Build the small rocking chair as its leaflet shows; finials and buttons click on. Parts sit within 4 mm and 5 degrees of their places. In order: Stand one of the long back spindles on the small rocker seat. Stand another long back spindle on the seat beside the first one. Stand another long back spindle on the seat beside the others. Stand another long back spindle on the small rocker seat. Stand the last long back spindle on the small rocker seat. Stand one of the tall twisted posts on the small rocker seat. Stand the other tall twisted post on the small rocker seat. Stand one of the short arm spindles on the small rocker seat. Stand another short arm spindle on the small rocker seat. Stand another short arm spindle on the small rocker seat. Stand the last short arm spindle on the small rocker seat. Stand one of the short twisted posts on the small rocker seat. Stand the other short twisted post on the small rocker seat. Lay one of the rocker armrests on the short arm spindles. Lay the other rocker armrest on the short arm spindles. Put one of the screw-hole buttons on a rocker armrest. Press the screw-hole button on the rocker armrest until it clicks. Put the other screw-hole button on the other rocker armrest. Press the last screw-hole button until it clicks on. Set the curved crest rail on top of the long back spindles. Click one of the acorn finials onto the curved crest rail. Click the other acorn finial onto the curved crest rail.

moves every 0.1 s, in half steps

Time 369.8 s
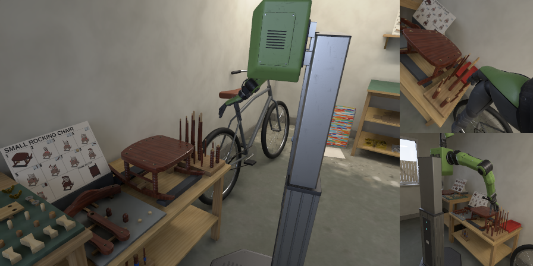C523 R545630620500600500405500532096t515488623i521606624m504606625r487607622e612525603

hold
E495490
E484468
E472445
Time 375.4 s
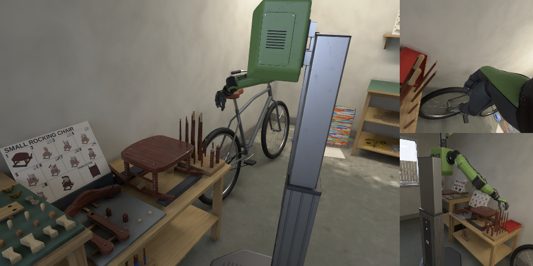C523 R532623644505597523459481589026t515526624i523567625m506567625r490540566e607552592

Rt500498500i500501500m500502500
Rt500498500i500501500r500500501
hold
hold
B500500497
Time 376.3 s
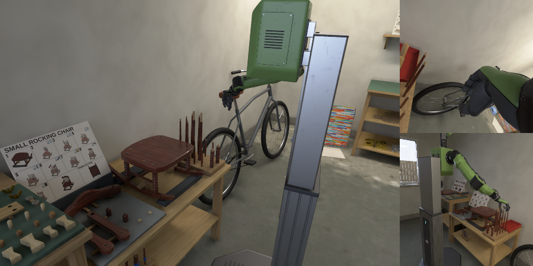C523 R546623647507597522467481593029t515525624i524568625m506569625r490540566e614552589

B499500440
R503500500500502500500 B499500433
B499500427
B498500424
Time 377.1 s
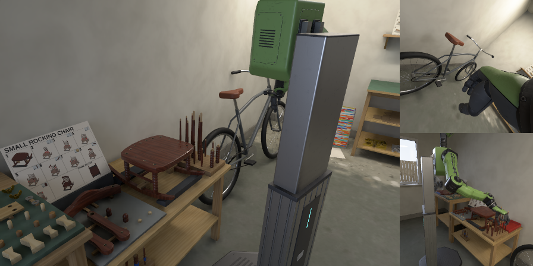C523 R617623644516597517509481598029t515525624i524568625m506569625r490540566e654552564

B499500446
B499500457
B499500469
R498500502 B499500482
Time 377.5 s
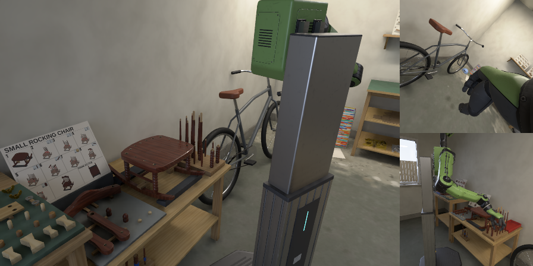C523 R636623638517597515520481596029t515525624i524568625m506569625r490540566e665552552

R496500501 B497500494
R494500501500498500500 B489500501
B475500504
B460500506
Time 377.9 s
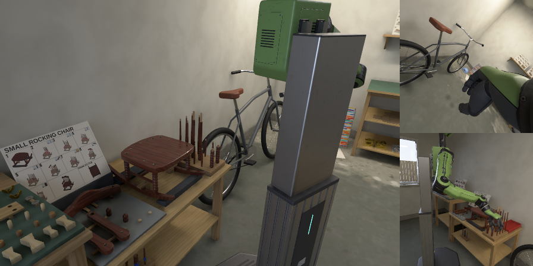C523 R638623633518597515519482596029t515525624i524568625m506569625r490540566e668552548

R508494491 B449500507
B443500507
B441500507
B445499508
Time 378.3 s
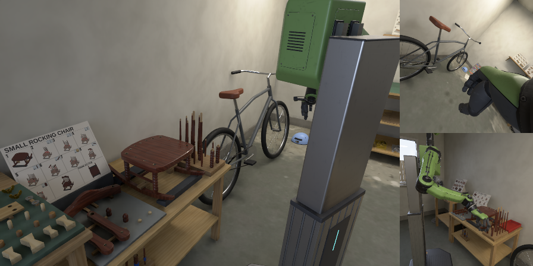C523 R651622613517597516517481597029t515525624i524568625m506569625r490540566e680552530

B452499507
B463500504
B477500501
B492500502
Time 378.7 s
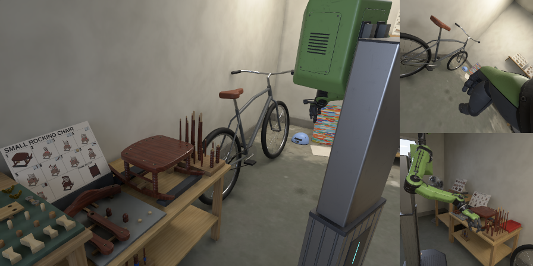C523 R657622603516597516516481597029t515525624i524568625m506569625r490540566e689552519

B503500509
B510500521
R493502505 B514500536
B519501548
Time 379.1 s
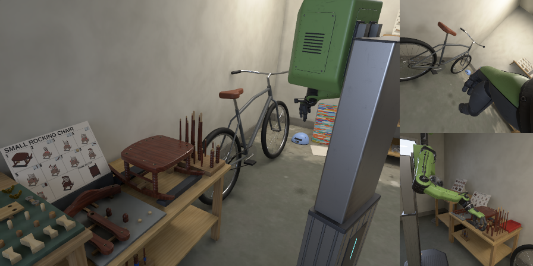C523 R642623611515597517509481598029t515525624i524568625m506569625r490540566e683552526

B523501558
R496500501 B526501566
B528502572
B530502576
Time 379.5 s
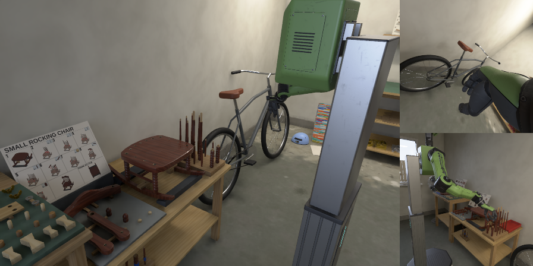C523 R600623623512597520489481598029t515525624i524568625m506569625r490540566e659553547

B531502576
B530502574
R499498497 B528502571
B525502563
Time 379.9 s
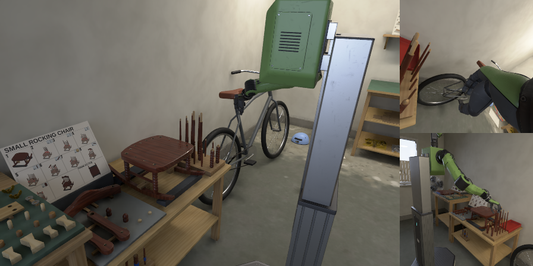C523 R553623628507597522468482593029t515525624i524568625m506569625r490540566e626553566

B522501554
B517501543
R504498498 B512501531
R507498499 B507501518
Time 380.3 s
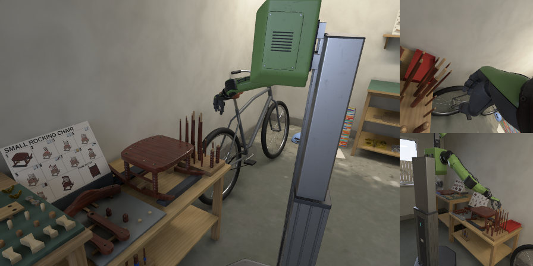C523 R528623625505597523457482589029t515525624i524568625m506569625r490540566e605553574

hold
R506498500
hold
hold
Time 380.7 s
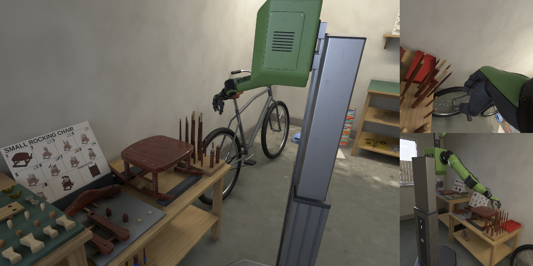C523 R528623625504597523457481588029t515525624i524568625m506569625r490540566e604552575

hold
B500500500
R500504500
R501514499e500516500
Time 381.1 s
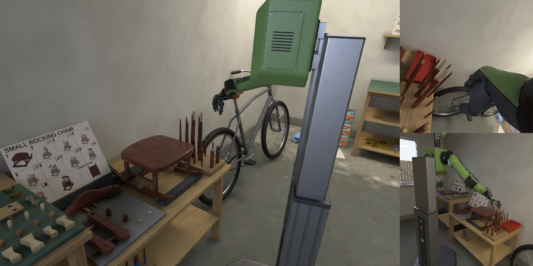C523 R528623625505597523457482588029t515525624i524568625m506569625r490540566e604553575

R501528499e501530501
R500540500e500540500
R497550500e499548496
R499556499e496554493
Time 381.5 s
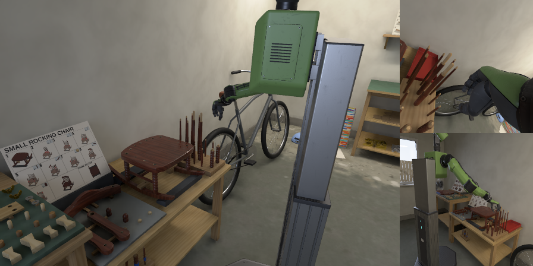C523 R528631625505597522457482588029t515525624i524568625m506569625r490540566e603561574

R501550499e500548497
R501544499e500544500
R500546500e499546499
R499546499e499546499
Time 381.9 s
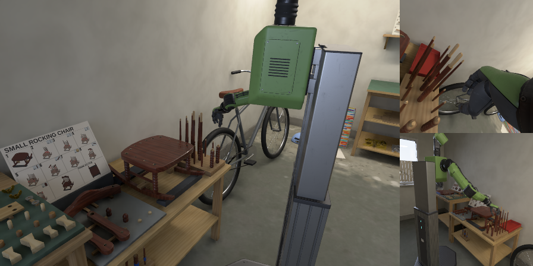C523 R528642625505597522457482588029t515525624i524568625m506569625r490540566e603571574

R499546499e499546499
R500546500e500546500
R500546500e500544500
R500546500e500546500
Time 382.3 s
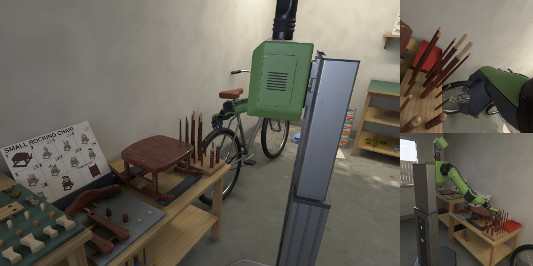C523 R528653625505597522457482588029t515525624i524568625m506569625r490540566e603581574

R499544499e500544500
R500542497e500544500
R501536499e501538504
R500526500e503526506
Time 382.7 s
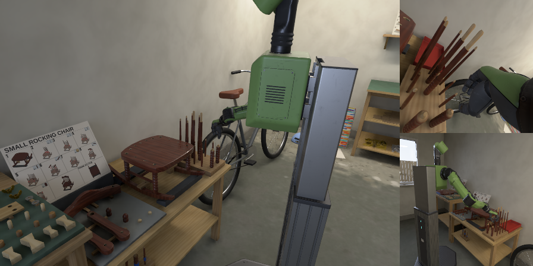C523 R528662625505597523457481588029t515525624i524568625m506569625r490540566e603590575

hold
hold
hold
hold
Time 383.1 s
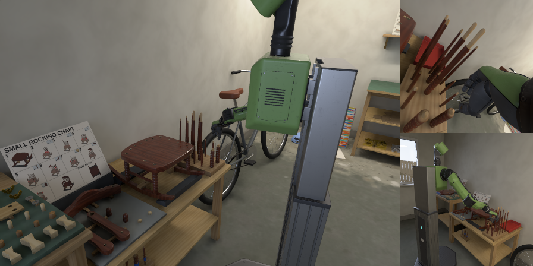C523 R528662625504597523457481588029t515525624i524568625m506569625r490540566e604592575

R488474508504506499500
R475444515510514496500
R464420517513518496500
R458406520514522498500
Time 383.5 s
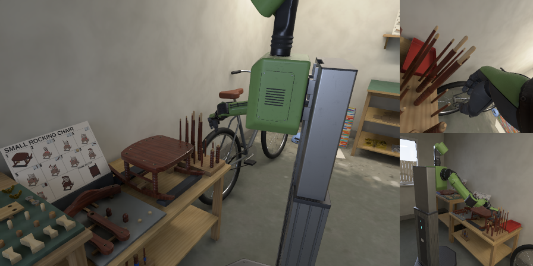C523 R523652628508596528464477590029t515525624i524568625m506569625r490540566e599592577

R456398517511524500500
R454398513507524502500
R445404505501522504500
R435412498494518508500
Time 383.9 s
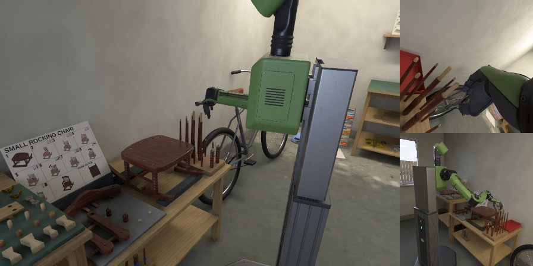C523 R511628631511595530482473595029t515525624i524568625m506569625r490540566e586595579

R420442484487512512500
R407476477478506515500
R405514477475502515500
R412542481476496512500
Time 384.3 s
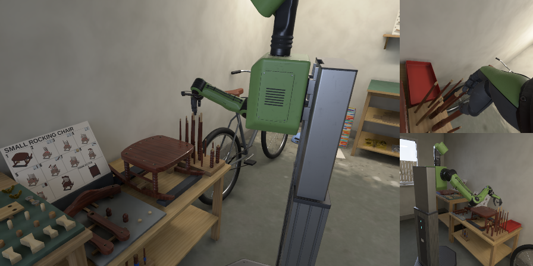C523 R491626626502599513488487598029t515525624i524568625m506569625r490540566e564602575

R437568491483492508500
R463582499491490505500
R487586501497488503500
R499580501500486503500
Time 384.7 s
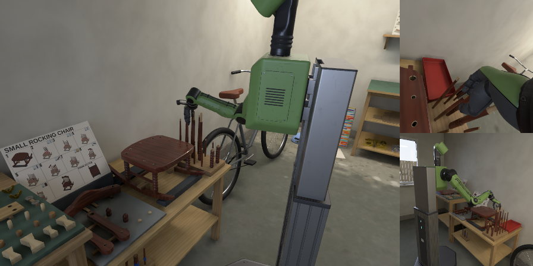C523 R484642625499600506481494598029t515525624i524568625m506569625r490540566e557606569

R503572500501486501500
R503558500500488500500
R501534499
hold
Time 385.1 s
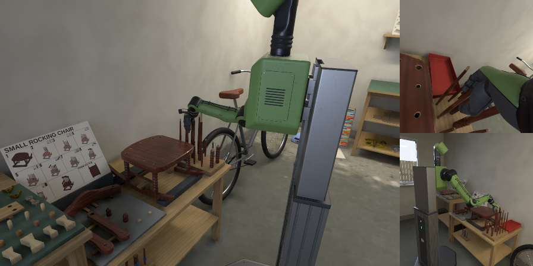C523 R484653625499600506474494596029t515525624i524568625m506569625r490540566e559609566

hold
hold
Rt500504500i500496500m500496500
hold
R500500500t500504500i500495500m500496500
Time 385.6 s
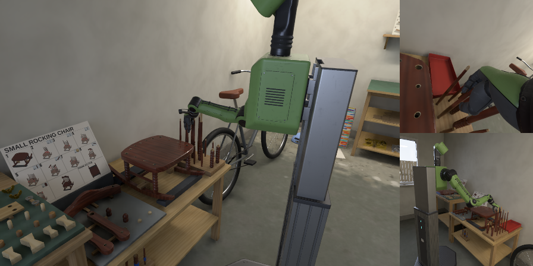C523 R484652625498600506474493596022t515528624i524565625m506566625r490540566e559609566

Rt500503500i500495500m500496500
Rt500503500i500495500m500496500
Rt500503500i500495500m500496500
Rt500503500i500495500m500496500
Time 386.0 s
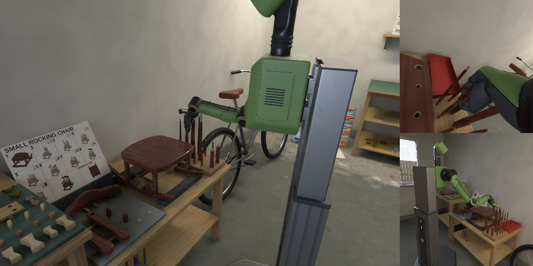C523 R484653625498600506474493596014t515531624i524560625m506561625r490540566e559609566

Rt500503500i500495500m500496500
Rt500503500i500495500m500495500
Rt500504500i500495500m500495500
Rt500504500i500495500m500495500
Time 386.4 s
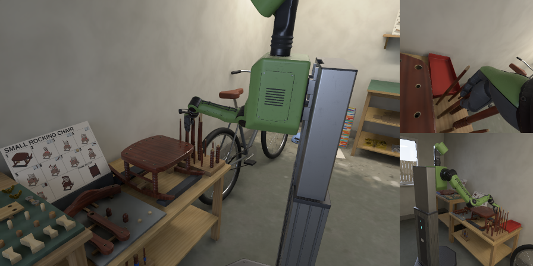C523 R484652625498600506474493596004t515535624i524553626m506555625r490540566e559609566

Rt500504500m500495500
Rt500502499i499498499m500499499r500500499
Rt500505498i499498498m500499498r500500497
R500486500500502500500
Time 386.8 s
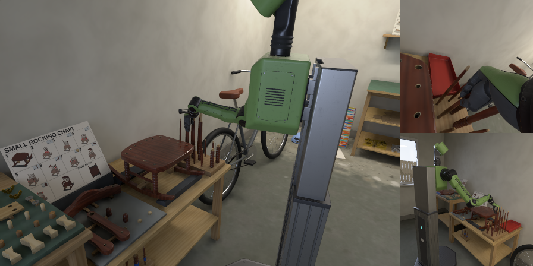C523 R484652625499600506474494596002t515536624i524552625m506555625r490540565e559609566

R500460500501508501500t500506498i500497499m500497499r500500497
R496434498501510501500t500505499m500496499r500500497
R492420497500510500500r500500497
R485410495500508497500r500500497
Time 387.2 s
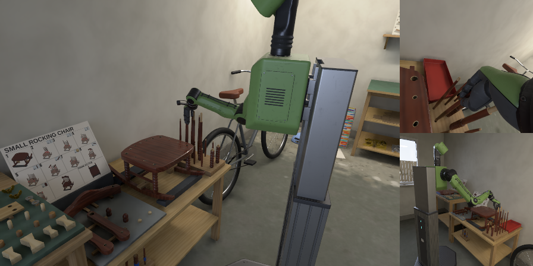C523 R483638624498600507481493598001t515537624i524551625m506554625r490540561e557607569

R478402494
R469396493501498499500
R465394495501492499500r500501499
R459398491500484497500
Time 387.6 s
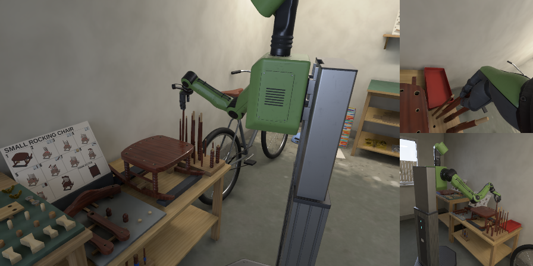C523 R476616623499600508478492597001t515537624i524550625m506554625r490541559e548601572

R454402486502478496500
R444410478501474499500
R432424468499472501500
R424440456499468501500
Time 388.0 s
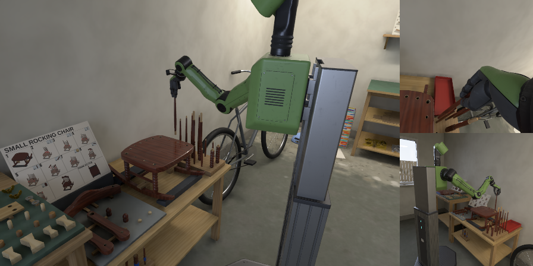C523 R465599619499600508462493592001t515537624i524550625m506554625r490541559e534593571

R417454446499466501500
R414466440497466503500
R412474437499464501500t501506499m500496498
R410480433500464503500
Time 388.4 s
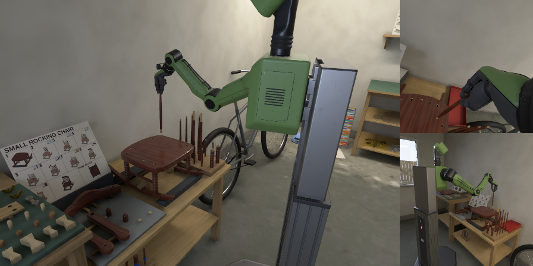C523 R447591607496600505439494579001t515537624i524550625m506554625r490541559e519589564

R412486432500466503500
R413492430499466501500
R413498430500468500500
R413508430500468500500
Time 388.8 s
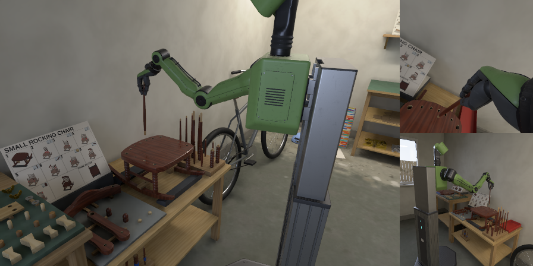C523 R426590591495600504420494559000t516537625i524551625m507554625r490541559e508583554

R415520432501470501500
R424532442501476501500
R441546457500484503500
R460550472499490501500
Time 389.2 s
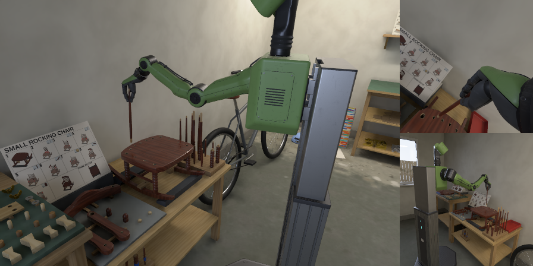C523 R413596580494600503412493546000t516537625i524551625m507554625r490541559e501579546

R478544485500494500500
R489528494
hold
R500504500
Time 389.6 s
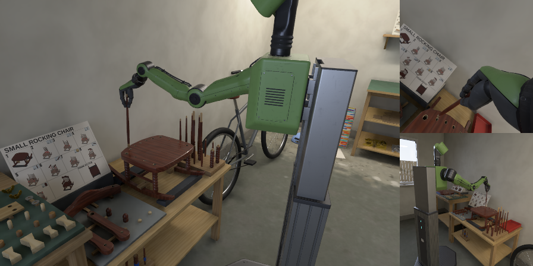C523 R409603579494600503410493544000t516537625i524551625m507554625r490541559e500579544

hold
hold
hold
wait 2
R504500499
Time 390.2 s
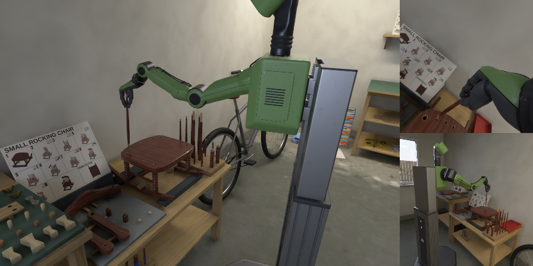C523 R409603579494600503410493544000t516537625i524551625m507554625r490541559e500579544

R507502499
R507504499
R507504499
R507504499
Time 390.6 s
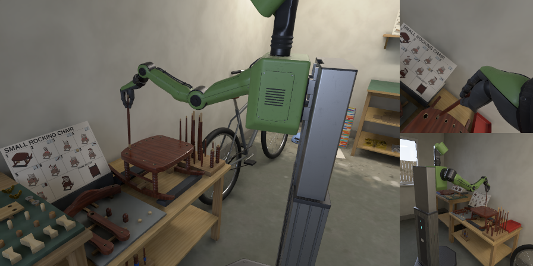C523 R411603578494600503410493544000t516537625i524551625m507554625r490541559e501581544

R507504499500502500500
hold
R501500499
R500500500500500500500
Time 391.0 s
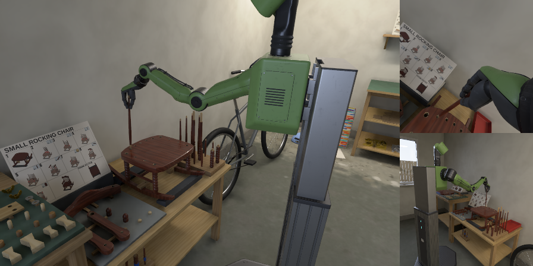C523 R412604578494600503411493545000t516537625i524551625m507554625r490541559e502583544

hold
hold
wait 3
R500502497
R500506497
